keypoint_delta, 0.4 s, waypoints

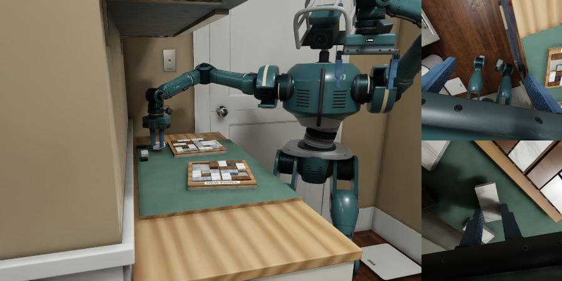R -231 349 1279, 0 100 0, 94 0 -34, 28. L 392 62 802, 0 100 0, -95 0 33, 110. Base. Camera 398, 0 25 97, 100 1 0

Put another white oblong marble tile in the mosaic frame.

R542475461505501497493501500 L500500500 B500500500
